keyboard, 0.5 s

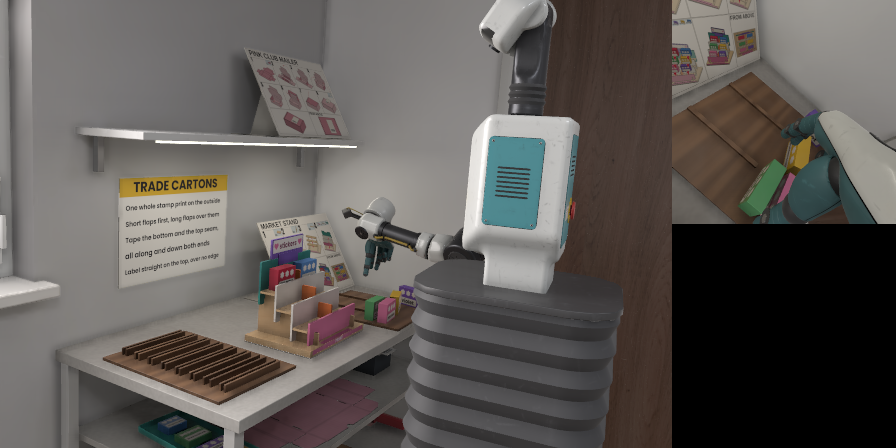R 131 410 1864, -13 99 4, 29 0 96, 92, tips 15 -7 125, 24 101 126, 7 100 125, -10 41 66, -21 39 60. Base. Camera 575, 1 15 99, 100 -6 0

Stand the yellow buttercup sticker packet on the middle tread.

> d81 f41 w72 q4 x1
